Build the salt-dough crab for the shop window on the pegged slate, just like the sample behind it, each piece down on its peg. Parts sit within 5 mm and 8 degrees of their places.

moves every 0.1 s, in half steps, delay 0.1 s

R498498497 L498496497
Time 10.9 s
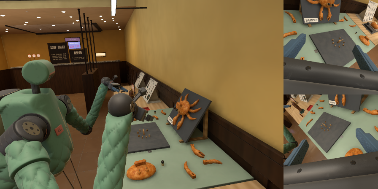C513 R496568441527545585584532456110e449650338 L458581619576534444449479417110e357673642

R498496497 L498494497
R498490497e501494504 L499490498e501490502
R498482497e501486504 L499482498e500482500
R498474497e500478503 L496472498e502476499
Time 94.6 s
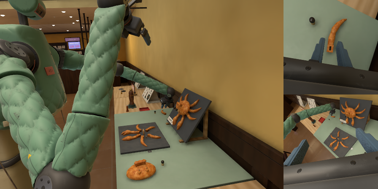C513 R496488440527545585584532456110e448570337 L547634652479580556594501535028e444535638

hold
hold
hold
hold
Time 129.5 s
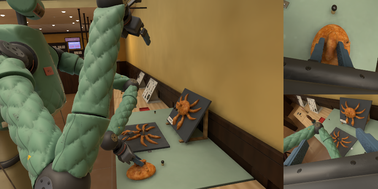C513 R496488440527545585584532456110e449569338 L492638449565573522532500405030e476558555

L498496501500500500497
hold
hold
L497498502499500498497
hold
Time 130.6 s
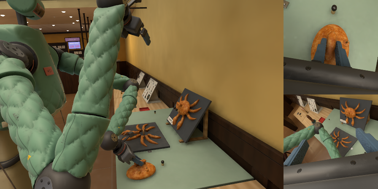C513 R496488440527545585584532456110e449569338 L493638449565573522532500405021e476558555

hold
hold
hold
L498496501500500500497
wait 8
L497494502
L497488502
L496480501
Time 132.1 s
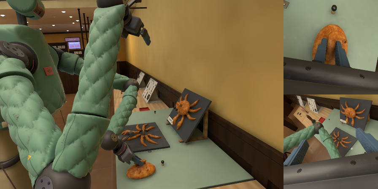C513 R496488440527545585584532456110e449569338 L493638449565573522532500405020e476558555

L496470505500502500500
L497460517500508500500
L497460534499514498500
L499468553499522498500
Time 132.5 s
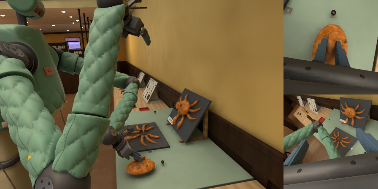C513 R496488440527545585584532456110e449569338 L492632451566573519528500404020e478555558

L497480564500528500500
L498484573500532500500
L497488574500534500500
L495490572499536498500
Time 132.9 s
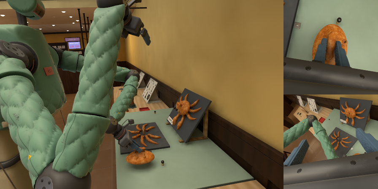C513 R496488440527545585584532456110e449569338 L492628465568573504507500400020e478545575

L496490570499538498500e485434595
L496490570500540500500
L496490567500538500500
L498490568500538500500
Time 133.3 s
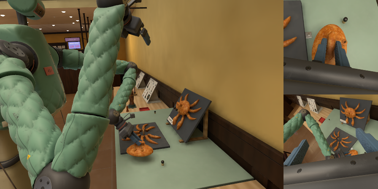C513 R496488440527545585584532456110e449569337 L492627480567573485479499402020e475531596

L498490568500538500500e454454597
L498490566500538500500e440472605
L497492564500540500500e434480600
L498490563500538500500e434478590
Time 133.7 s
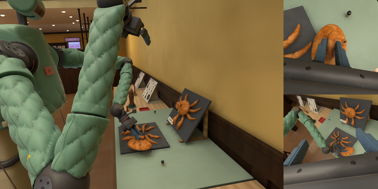C513 R496488440527545585584532456110e449570338 L492626494560573467452499412020e464522618

L497490564500538500500e443460575
L497490564497538500500e463432551
L500492564500540500500
L500492564500538500500
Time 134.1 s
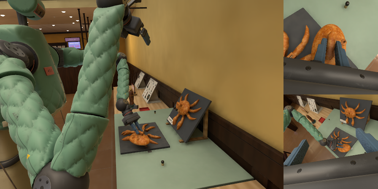C513 R496487440527545585584532456110e448570337 L491624507548572450429499430020e452513635

L498490568500538500500
L497490574500540500500
L498490563500532500500
L499492543501520502500
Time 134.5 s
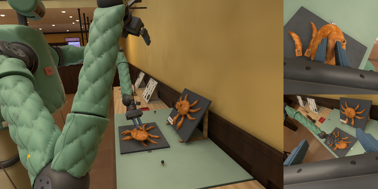C513 R496488440527545585584532456110e449570337 L491623520534572440413499450020e445498642

L500496527501514502500
L501494522500512500500
L499496523500510500500
L499492523499510498500
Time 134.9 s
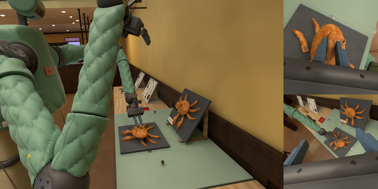C513 R496488440527545585584532456110e449570337 L491623528525573436407499463020e444491643

L496494522500510500500
L494494536500516500500e489500508
L497492554500524500500e467510529
L496496570501526502500
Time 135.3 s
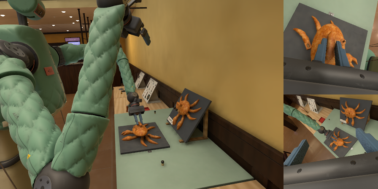C513 R496487440527545585584532456110e449570337 L491622532520572434405499470020e442488644

L497502561501520502500
L500508537500512500500e478536518
L499512516e490538510
L498510504
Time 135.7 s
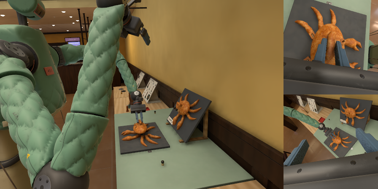C513 R495487440527545585584532456110e448570337 L491623544509573432401498485020e433491651

hold
hold
hold
hold
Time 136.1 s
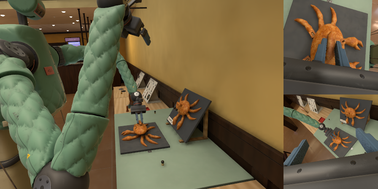C513 R496488440527545585584532456110e448570337 L491625544509573432401498485020e432494652

hold
L497496500
L498496497
hold
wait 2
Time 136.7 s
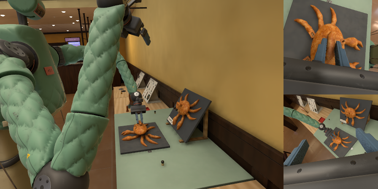C513 R496487440527545585584532456110e448570337 L491625544509573432401498485020e433494652

L503494500498502501500
L508492501e503524498
L517492503499504506500e505528496
Re504504505 L521490505498506511500e506532498
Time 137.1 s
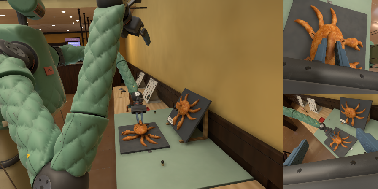C513 R496487440527545585584532456110e448570337 L492624544508573432401498486020e432495652

L522492504498506511500e506532498
L522492504497504507500e511530495
L510500503e510528493
Re506502505 Le502524499
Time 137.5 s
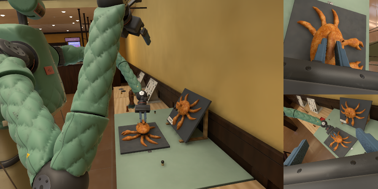C513 R496488440527545585584532456110e448570337 L498624545500572431401490490020e433499652

Re504502505 L500496500500500500500e500526500
L497498500e498524501
L497500500e500524500
Le500524497
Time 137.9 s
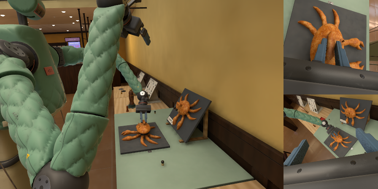C513 R496487440527545585584532456110e448569337 L498624545499572430401490490020e431502653

Re499504508
hold
hold
hold
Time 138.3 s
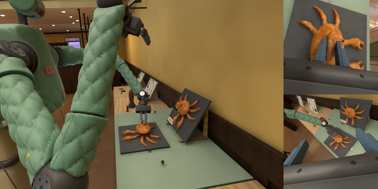C513 R496488440527545585584532456110e448570337 L498625545499572431401490490020e430505654

hold
hold
L497496500500500503500e505514496
L497498500501500504500e503520498
L498500501e502522499
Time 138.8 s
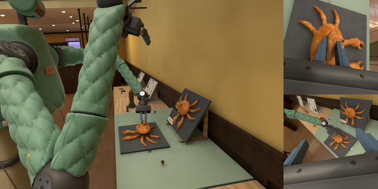C513 R496487440527545585584532456110e448570337 L498624545499572430401489490020e430505654

Re501502504 L498500501e500524497
L498500501
L497504500
L496506498
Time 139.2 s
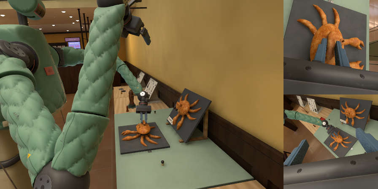C513 R496487440527545585584532456110e448569337 L498625545498572431401488490020e429507655

hold
L497502500
hold
hold
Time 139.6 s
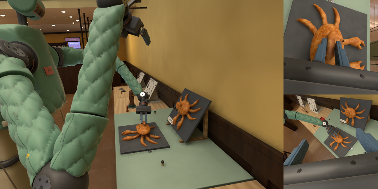C513 R496487440527545585584532456110e448570337 L498626545498572431401488490020e429508655

L497500500500500500496
L497498500498500501509
hold
hold
L497500500
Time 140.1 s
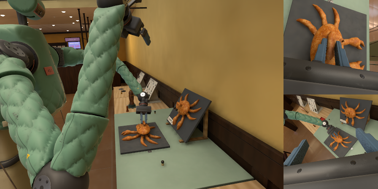C513 R496488440527545585584532456110e448570337 L498626545497571430401487490019e428509655

hold
L497502500
hold
L499504498
L499506498503500500500
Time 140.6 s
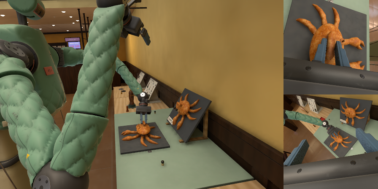C513 R496487440527545585584532456110e448570337 L498626545498571430401487490020e428510655

L497506500503500500509
L497504500
L497504500
L497506500
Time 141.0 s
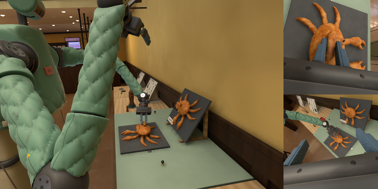C513 R496488440527545585584532456110e448570337 L498628545497572430401487490020e429510654

L497492500
L498488501500500500509
hold
hold
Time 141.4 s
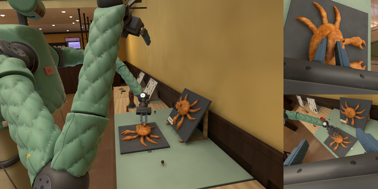C513 R496488440527545585584532456110e448570337 L498628545497572431401487490021e429509654

hold
hold
L497496500
L496498501
R497498500 L497500502499498498500
